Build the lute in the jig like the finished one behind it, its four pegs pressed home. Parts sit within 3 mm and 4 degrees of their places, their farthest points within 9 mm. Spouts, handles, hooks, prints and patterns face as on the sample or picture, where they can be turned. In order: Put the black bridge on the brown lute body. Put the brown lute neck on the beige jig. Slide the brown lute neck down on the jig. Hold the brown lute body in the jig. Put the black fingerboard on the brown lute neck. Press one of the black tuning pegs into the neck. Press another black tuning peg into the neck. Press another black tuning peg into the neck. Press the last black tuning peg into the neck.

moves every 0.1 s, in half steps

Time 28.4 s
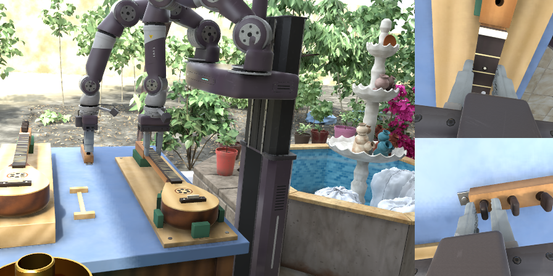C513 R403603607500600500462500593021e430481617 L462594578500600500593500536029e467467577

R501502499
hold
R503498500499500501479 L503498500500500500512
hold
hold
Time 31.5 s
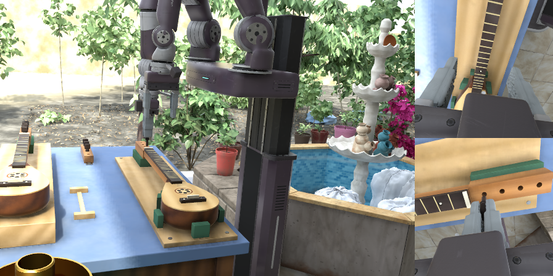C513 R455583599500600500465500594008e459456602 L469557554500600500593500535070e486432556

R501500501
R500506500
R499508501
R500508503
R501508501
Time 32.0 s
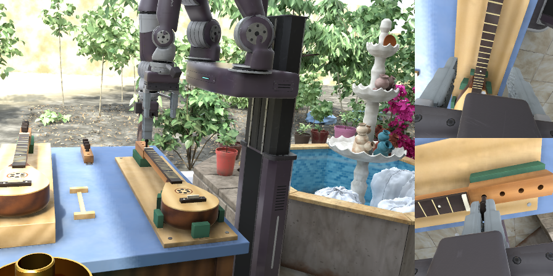C513 R455585599500600500465500594008e458458601 L469557554500600500593500535070e486432556

R503510500
R503510500
R501508501
R500508500
R500510500
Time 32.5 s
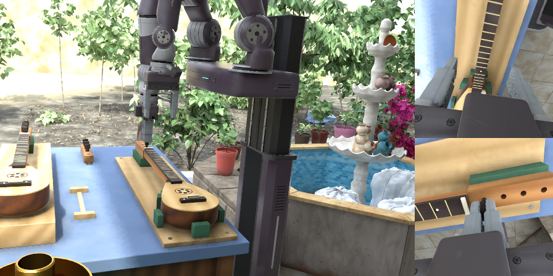C513 R455588599500600500465500594008e457460600 L469557554500600500593500535070e486432556

R500510500
R501512499
R501512499
R500512500
R500514500
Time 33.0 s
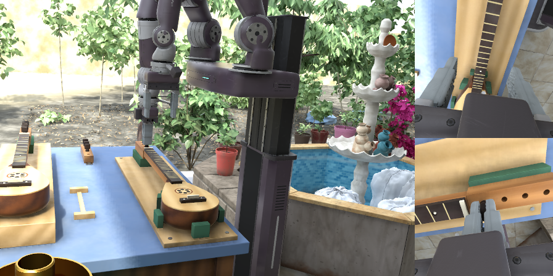C513 R455590599501600500465500594008e457463599 L469557555500600500593500535070e486432556

R500516500
R500516500
R500516500
R500516500
R500522500
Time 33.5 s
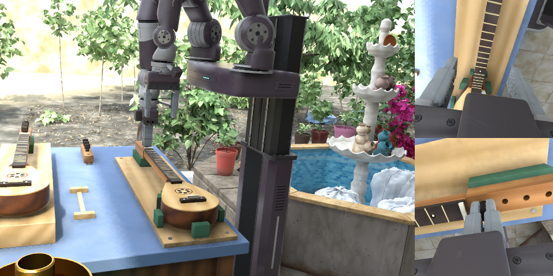C513 R455592599500600500465500594008e456464599 L469557555499600500593501535070e486432556

R500524500
R500522500500500500500
hold
hold
R500510500
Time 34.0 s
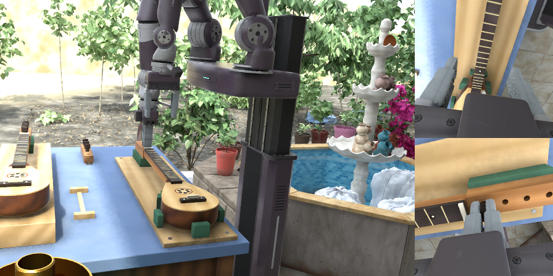C513 R455592599500600500465500594008e456465599 L469557555499600500593501535070e486432556

R500500500500500500513
hold
hold
R504498501
R504494501
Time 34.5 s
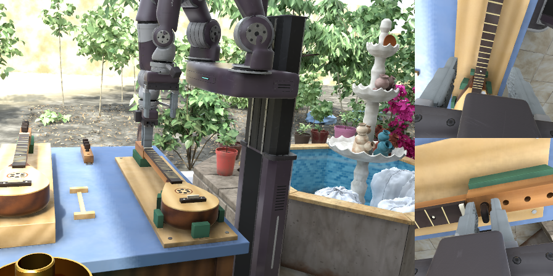C513 R455592598500600500465500594021e456465599 L469557554500600500593500536070e487432556

R501484501
R500474500
R497464503
R490462505
R473468508
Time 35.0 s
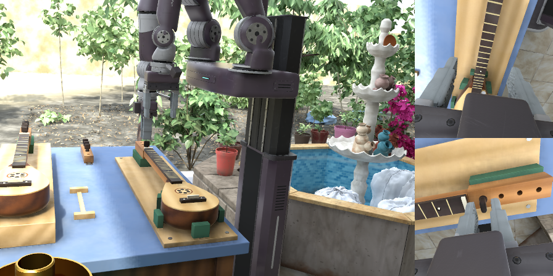C513 R453584599500600500465500594021e457458602 L469557554500600500593500535070e486432556

R455478516
R434488521e447490525 Le501500501
R420496525e430498520 Le503500503
R430502523
R446502518
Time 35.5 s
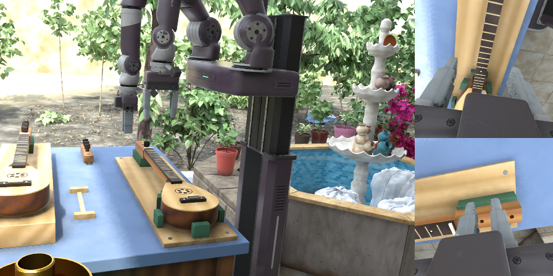C513 R437582604500600500465500594021e445455609 L469557555500600500594500535070e487432556

R454500515
R457500515
R458500513499500501500
R461500513
R464502513501498501500
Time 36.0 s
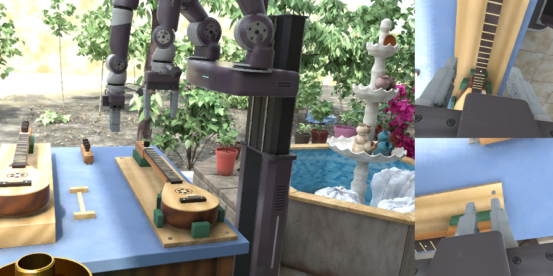C513 R424583608500600500465500594021e439457615 L469557555500600500593500535070e487432556

R465500512
R468500511
R468500511
R457502515
R434504519
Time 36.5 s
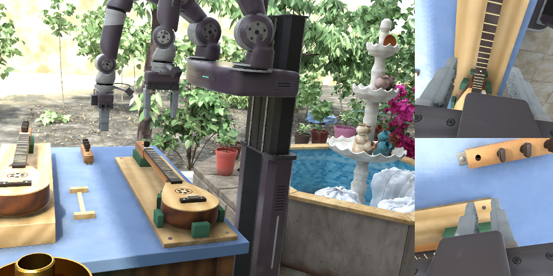C513 R413583612500600500464500593021e435459619 L469557555500600500593500535070e487432556

R429508522
R436514520
R454522515
R472530510
R487532505
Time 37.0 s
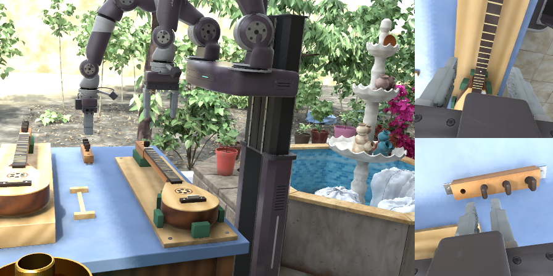C513 R399590616500600501464500593021e428467624 L469557555500600500593500535070e487432556

R496530502
R500522500
hold
hold
R503498500
hold
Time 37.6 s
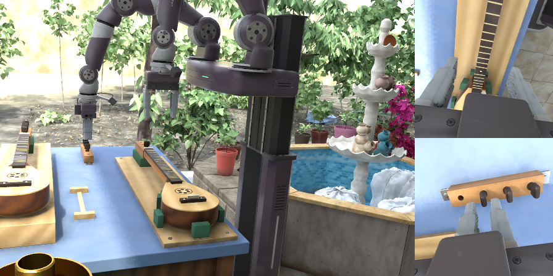C513 R399594616500600501464499593021e427472624 L469557555500600500593500535070e487432556

R503506500
R503516500
R503528500
R500538500500498500500
R503536500
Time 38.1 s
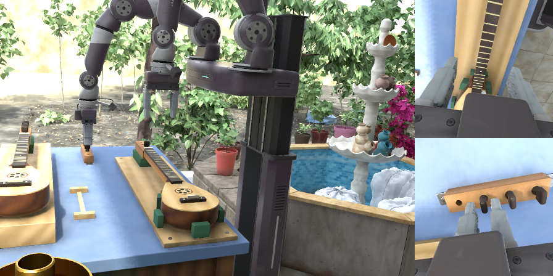C513 R399600616500600501464499593021e426478623 L469557555500600500593500535070e487432556

R503520500
R503508500499500501500
hold
hold
hold
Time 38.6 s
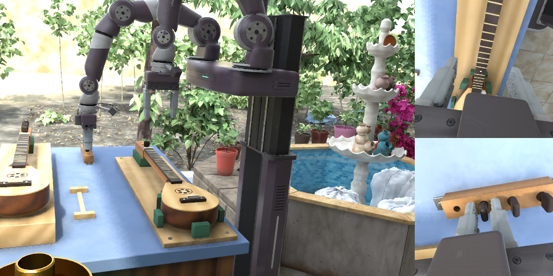C513 R399603616500600500464500593021e425481623 L469557555500600500593500535070e487432556

R500498500500500500479
hold
R503498500
hold
R503492500
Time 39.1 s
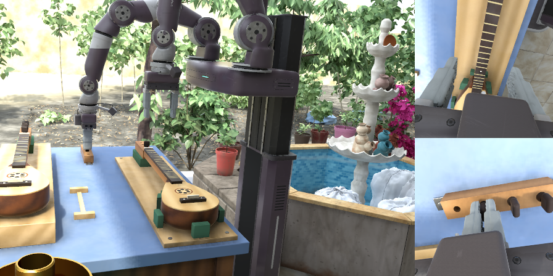C513 R399603616500600500464500593008e425481623 L469557555500600500593500535070e487432556

R503480500
R503464500
R503448500
R506444500
R514452499
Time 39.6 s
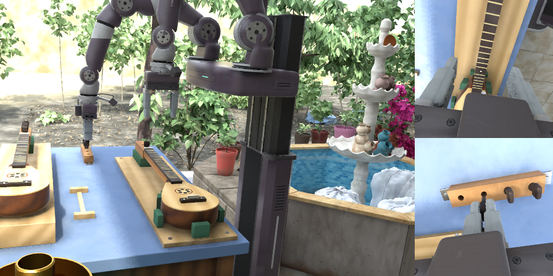C513 R399593616499600500464500593008e427471624 L469557555500600500593500535070e487432556

R525462496
R536468493
R549472491
R562474489
R576480488
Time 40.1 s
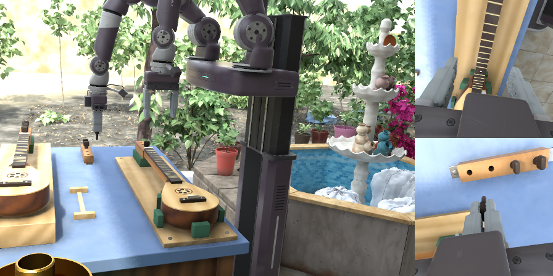C513 R410585614499600500464500593008e433461621 L469557555500600500593500535070e487432556

R587484485501502499500
R596486484
R600488483499502499500
R605488482
R605490482
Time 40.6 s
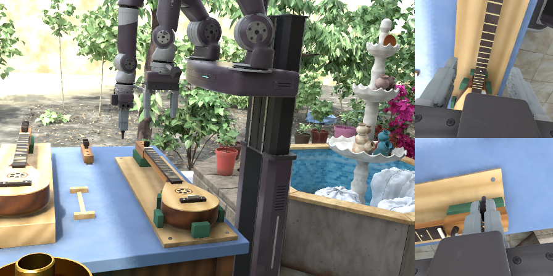C513 R432581610500600500465500594008e443454613 L469557555500600500593500535070e487432556

R596494484e539492452 Le501500501
R577500487
R551510492
R530518497
R511516499
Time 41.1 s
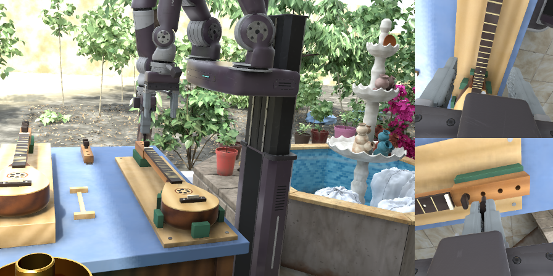C513 R452582606500600500465500594008e451455603 L469557554500600500594500535070e487432556

hold
hold
hold
hold
R501502501
